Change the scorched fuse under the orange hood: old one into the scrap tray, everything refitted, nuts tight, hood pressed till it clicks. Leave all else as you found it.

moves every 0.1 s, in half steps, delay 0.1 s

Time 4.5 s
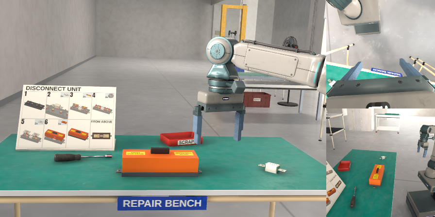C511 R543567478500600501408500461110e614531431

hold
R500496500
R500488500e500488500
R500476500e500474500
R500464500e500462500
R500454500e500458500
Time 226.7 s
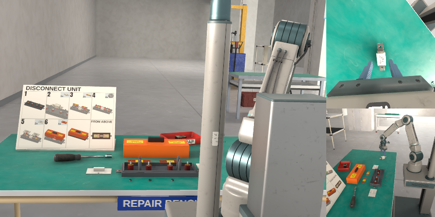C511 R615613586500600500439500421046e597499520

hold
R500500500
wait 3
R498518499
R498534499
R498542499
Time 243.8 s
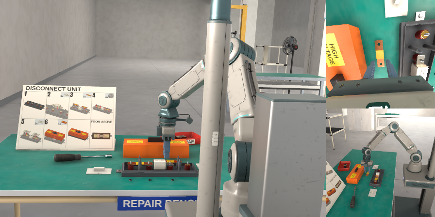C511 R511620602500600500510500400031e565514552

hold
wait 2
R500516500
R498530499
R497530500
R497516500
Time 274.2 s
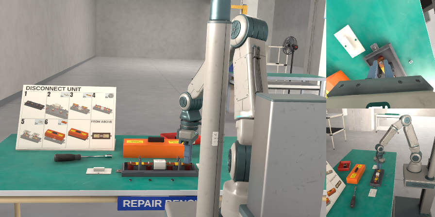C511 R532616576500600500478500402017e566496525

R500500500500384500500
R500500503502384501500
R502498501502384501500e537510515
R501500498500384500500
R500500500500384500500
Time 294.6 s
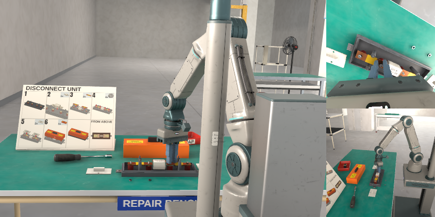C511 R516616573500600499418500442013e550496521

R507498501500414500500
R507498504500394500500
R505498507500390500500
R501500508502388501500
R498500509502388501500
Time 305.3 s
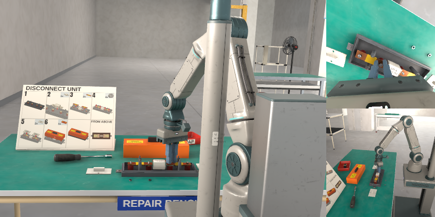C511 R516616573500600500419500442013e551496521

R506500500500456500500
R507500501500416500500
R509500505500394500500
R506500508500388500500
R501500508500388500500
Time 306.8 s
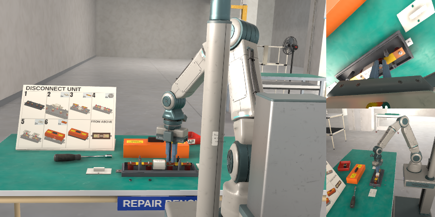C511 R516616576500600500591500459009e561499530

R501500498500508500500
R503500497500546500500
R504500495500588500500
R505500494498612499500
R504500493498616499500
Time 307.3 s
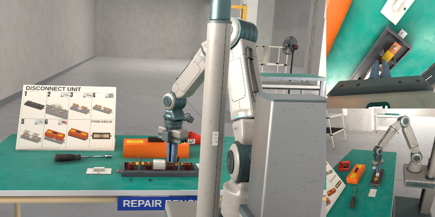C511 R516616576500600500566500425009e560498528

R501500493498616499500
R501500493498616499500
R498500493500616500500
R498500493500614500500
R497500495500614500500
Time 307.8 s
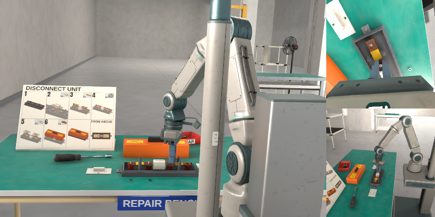C511 R517616574500600500468500405009e554496523

R495500496498608499500
R497500497498570499500
R498500499500528500500
hold
hold
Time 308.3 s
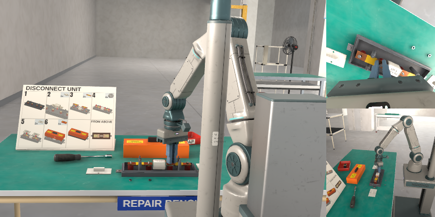C511 R516616573500600500418500442009e551496521

R500500500500498500510
R500500500500498500504
R502500501500492500500
R503500503500456500500
R507500504500416500500
R509500505502394501500
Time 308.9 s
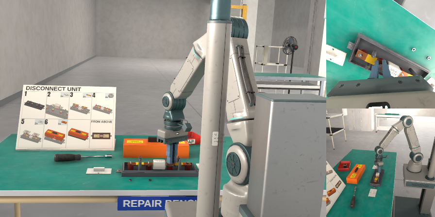C511 R516616573500600500426500432012e551496521

R505500507502388501500
R501500508500388500500
R498500509500390500500
R496500507500390500500
R495500506500388500500
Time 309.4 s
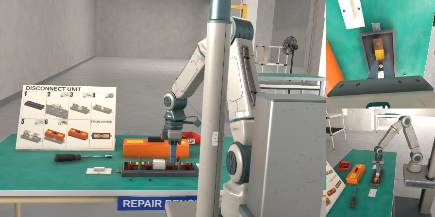C511 R517616575500600500516500401013e556497525

R493500505500388500500e512506513
R495500503500396503500
R496498502500424503500
R500498503500458500487
R499500502500482500500
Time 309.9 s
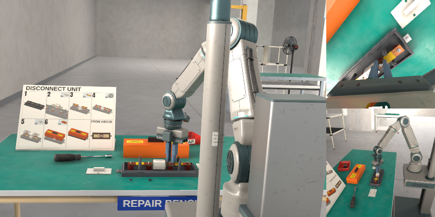C511 R516616576500600500588500452013e560498529

hold
hold
R501500498500510500500
R503502497500548500500
R504502495500588500500
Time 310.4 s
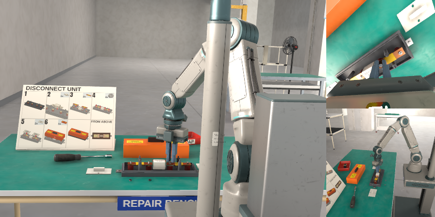C511 R516616576500600500590500457009e561498529

R505502494498610499500
R504502493498616499500
R501502493498616499500
R501502493498616499500
R498502493498616499500
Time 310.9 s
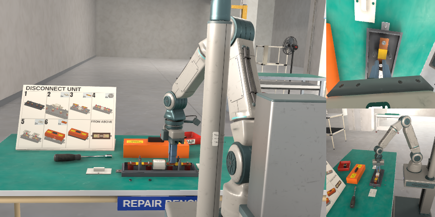C511 R517616575500600500520500402009e556497525

R498502493498616499500
R497502495498616499500
R495502496500608500500
R497502497500570500500
R498502499500528500500
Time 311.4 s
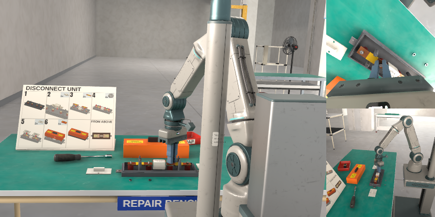C511 R516616573500600500426500432009e551496521

hold
hold
R500502500500498500510
R500502500500498500504
R502502501500492500500
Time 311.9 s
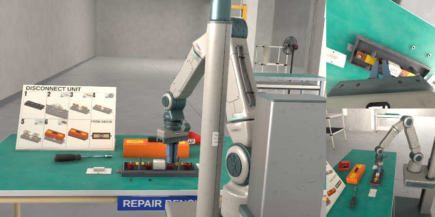C511 R516616573500600500418500442013e550496520

R502500501500454500500
R507500504500414500500
R509500505499392502500
R505500507499388502500
R501500508502390501500
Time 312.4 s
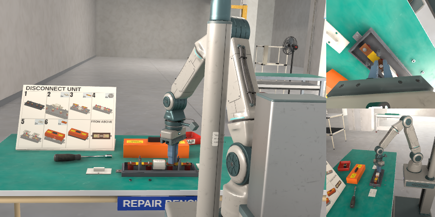C511 R517616573500600500457500410013e553496522

R498500509502390501500
R496500507502390501500
R494500508500388500500
R493498505500388500500
R495500503500396500500
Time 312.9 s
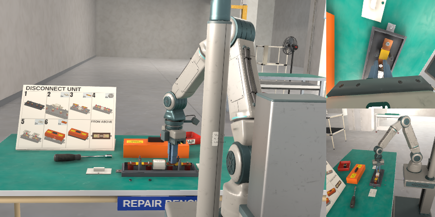C511 R517616575500600500553500415013e558498526

R497500503502426501500
R499500502502458501487
R500500500500482500500
R500500500
hold
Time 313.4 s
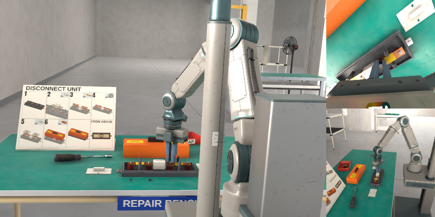C511 R516616576500600500591500458009e561499529

R501500498500508500500
R504500498500546500500
R505500497500588500500
R505500494498612499500
R504500493498616499500
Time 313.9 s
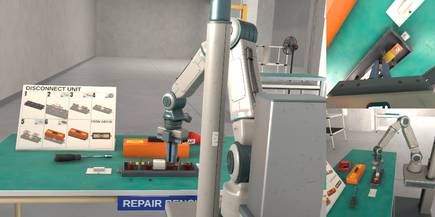C511 R516616576500600500574500432009e559498528

R502500494498616499500
R501500493500616500500
R501500493500616500500
R498500493498616499500
R497500495498616499500
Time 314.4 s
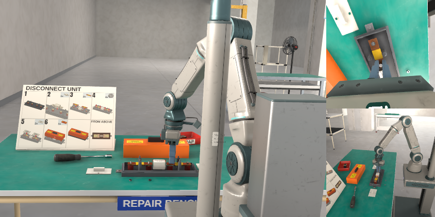C511 R517616574500600500478500403009e554496523

R497500495498608499500
R497500497500568500500
R500500500500526500500
R500500500
hold
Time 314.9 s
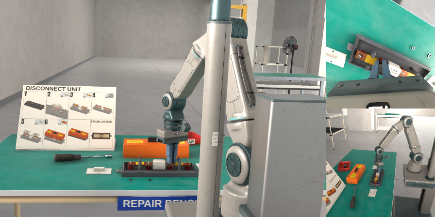C511 R516616573500600500419500442009e551496521

R500500500500500500510
R500500500500500500504
R502500501500492500500
R503500500500454500500
R507500501500414500500
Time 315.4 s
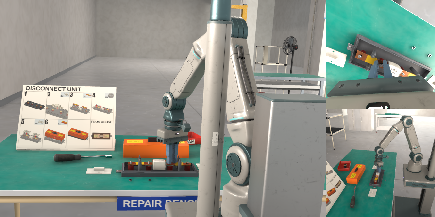C511 R516616573500600500420500440013e551496521

R509500505500394500500
R506500508502390501500
R501500508500390503500
R496500507499390502500
R495500509500388500500
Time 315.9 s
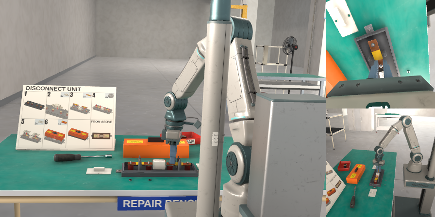C511 R517616574500600500496500400013e555497524

R494500508502388501500
R496500505502390501500
R497500503500396500500
R496500502500424500500
R496500502500458500487
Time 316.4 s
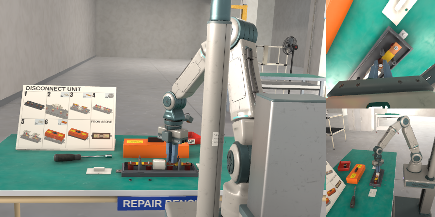C511 R516616576500600500581500442013e560498528

R499500502500482500500
hold
hold
R500500500500510500500
R504500498500548500500
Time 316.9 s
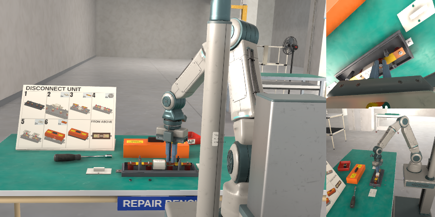C511 R516616576500600500591499459009e561499530

R505500497500588500500
R505500494500610500500
R504500493500616497500
R502500494500616497500
R501500493498616499500
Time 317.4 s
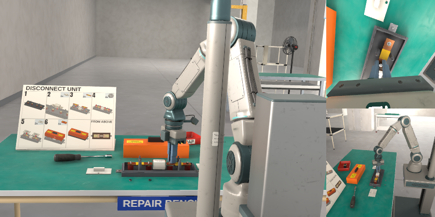C511 R517616575500600500539500408009e557497526

R501500493500616500500
R498500493500616500500
R497500495498616499500
R497500495498608499500
R497500497500568500500
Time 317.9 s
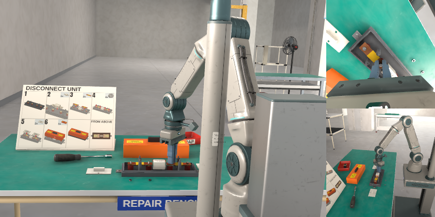C511 R516616573500600500440500420009e552496522

R498500499500526500500
R500500500
hold
R500500500500500500510
R500500500500500500504
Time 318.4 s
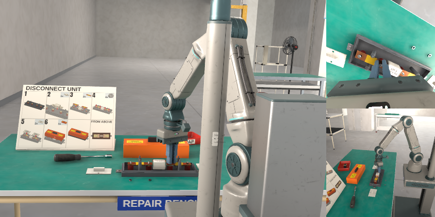C511 R516616573500600500419500442009e551496521

R500500500500492500500
R503500500502454501500
R509500502502414501500
R509500505500394500500
R505500507500390500500
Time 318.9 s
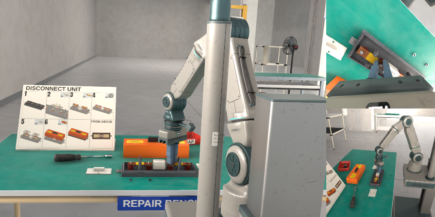C511 R517616573500600500440500420013e552496521

R501500508500390500500
R498500509499390502500
R495500509500390500500
R495500506502388501500e511504515
R495500503502388501500
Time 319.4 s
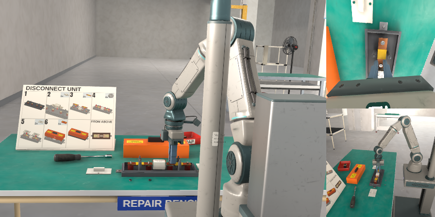C511 R517616575500600500535500406013e557497526

R496500505500396500500
R497500503500424500500
R499500502500458500487
R500500500500482500500
hold
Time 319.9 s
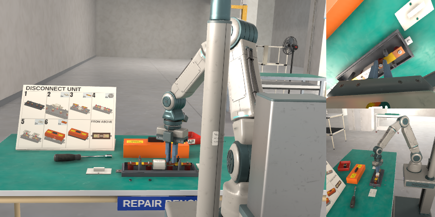C511 R516616576500600500590500457011e560498529

hold
R500500500500510500500
R504500498500548500500
R505500497500588500500
R504500495500610500500
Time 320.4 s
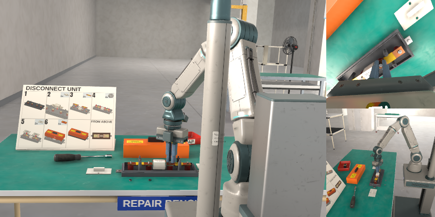C511 R516616576500600500585500447009e559498529

R502500494498616499500
R502500494498616499500
R501500493498616499500
R500500494500616500500
R498500493500616497500
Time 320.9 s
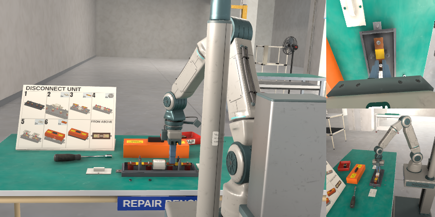C511 R517616574500600500499500400009e554497524

R497500495498616499500
R497500495500608500500
R497500497500568500500
R498500499500526500500
R500500500
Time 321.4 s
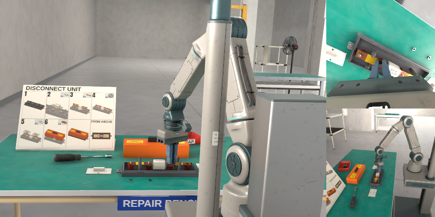C511 R516616573500600500420500440009e550496521

hold
R500500500500500500510
R500500500500500500504
R500500500500492500500
R503500500500454500500
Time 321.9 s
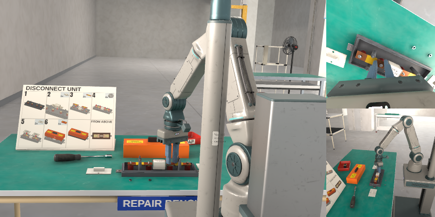C511 R516616573500600500418500442012e550496521

R509500502500414500500
R509500505500394500500
R505500507500390500500
R501500508499390502500
R498500509499390502500
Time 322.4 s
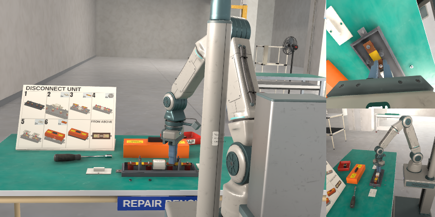C511 R517616574501600500476500403013e554496523

R495500509502390501500
R495500506502388501500
R496500505502388501500
R496500505500396500500
R496500502500424500500
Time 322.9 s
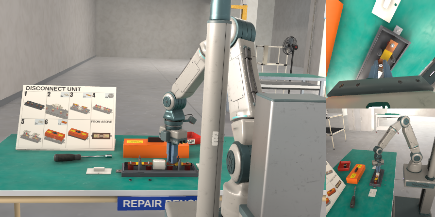C511 R516616576500600500569500428013e558498528

R497500500500458500487
R500500500500482500500
hold
hold
R502500501500510500500
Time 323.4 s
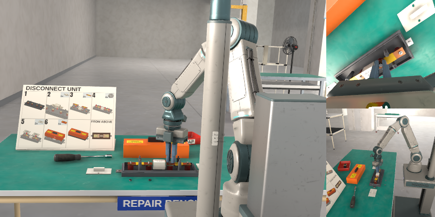C511 R516616576501600500591499459009e560499530

R503500500500548500500
R505500497500588500500
R504500495500612500500
R504500495498616499500
R502500494500616497500
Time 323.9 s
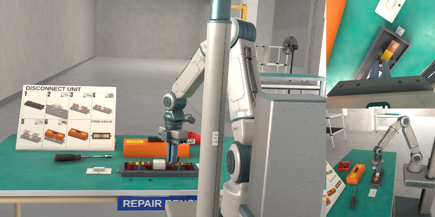C511 R516616575500600500558500418009e558498527

R501500493500616497500
R501500493500616500500
R498500493500616500500
R497500495498614499500
R497500495498608499500
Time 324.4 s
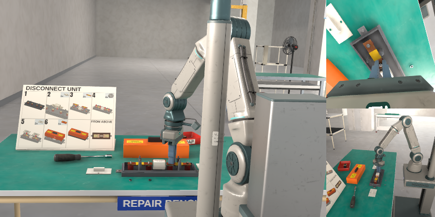C511 R517616574500600500458500409009e553496522

R498500496500570500500
hold
hold
hold
R500500500500500500510
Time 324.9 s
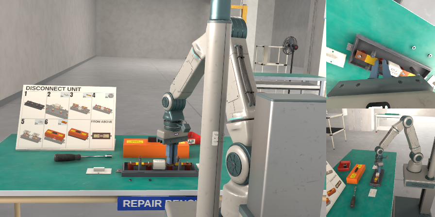C511 R516616573500600500419500442009e550496521

R500500500500500500504
R503500500500476500500
R504500501499434502500
R507500504499402502500
R508500506500390500500
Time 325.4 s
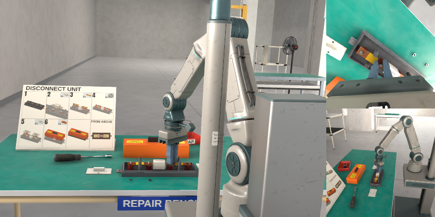C511 R517616573500600500440500420013e551496521

R504500508500388500500
R498500509500388500500
R495500509502390501500
R495498506502390501500
R496498505502390501500
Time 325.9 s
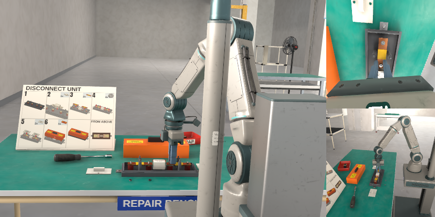C511 R517616575500600500535500406013e556497526

R496500505500390500500e514506514
R496500505500408500500
R496500502500440500500
R499500502500472500487
R500500500499490502500
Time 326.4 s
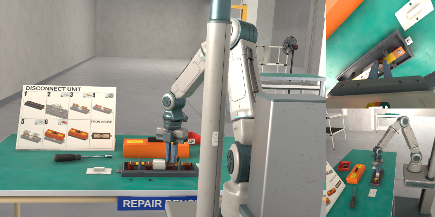C511 R516616576501600500590499457013e560498529

hold
hold
R501500498500526500500
R503500497501570498500
R504500495501604498500
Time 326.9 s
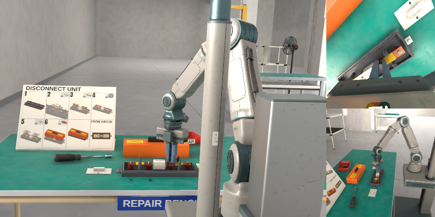C511 R516616576500600500585500447009e560498529

R505500494498614499500
R502500494498614499500
R501500493498616499500
R501500493500616500500
R498500493500616500500
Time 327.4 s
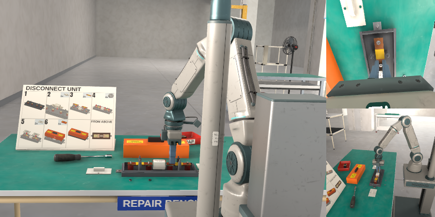C511 R517616574500600500498500400009e555497524

R497500495498616499500
R497500495498616499500
R495500496500590500500
R498500499500546500500
hold
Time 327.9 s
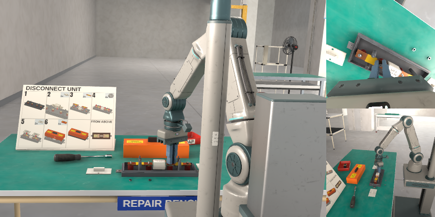C511 R516616573500600500420500440009e550496521

hold
R500500500500500500510
R500500500500500500504
hold
hold
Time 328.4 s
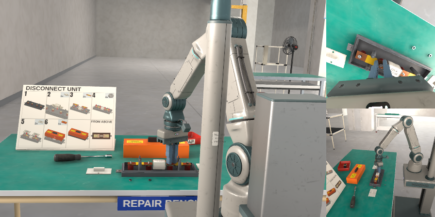C511 R516616573500600500419500442013e550496521

R502500501500492500500
R504500501500456500500
R506500502500414500500
R509500505502394501500
R506500508502390501500
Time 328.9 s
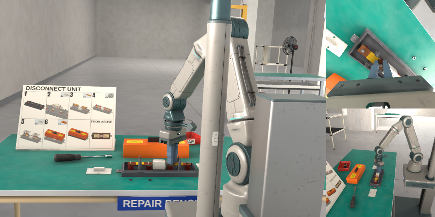C511 R517616573500600500448500414013e551496522

R502500507500390500500
R498500509500388500500
R495500509499388502500
R495500506499390502500
R495500503502390501500
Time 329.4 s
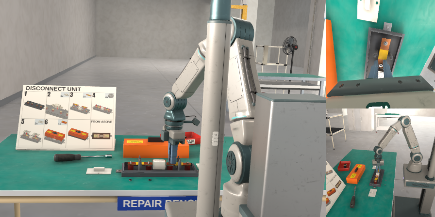C511 R517616575500600499544499410013e556497526

R495500503502394501500
R497500503500424500500
R499500502500458500487
R499500502500482500500
R500500500
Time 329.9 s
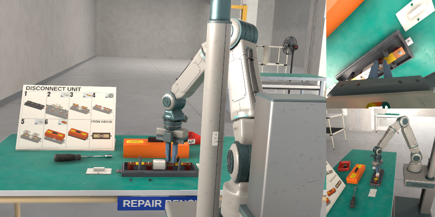C511 R516616576500600500591500458009e560499529

hold
R501500498502510501500
R503500497500548500500
R504500495500588500500
R505500494498610499500
